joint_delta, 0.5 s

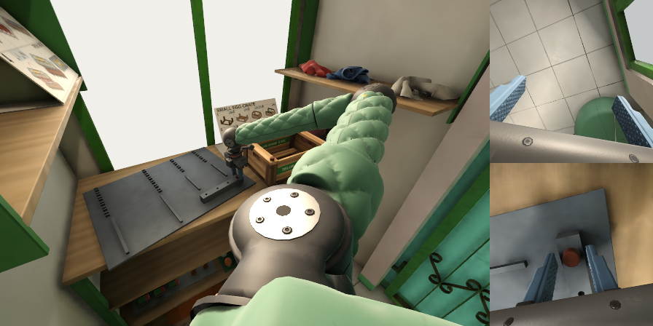R joints 76 112 -100 111 81 -69 -58, 359 -816 56, -5 -9 -100, -86 50 0, 37. L joints -16 77 -3 137 58 -91 60, 456 466 51, 6 16 -98, 25 -96 -15, 110. Torso joints 701. Base. Head -72 34. Camera 82 -86 659, 26 -79 -56, -95 -31 0

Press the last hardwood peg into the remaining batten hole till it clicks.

R500499499499501501500463 L500500500500500500500500
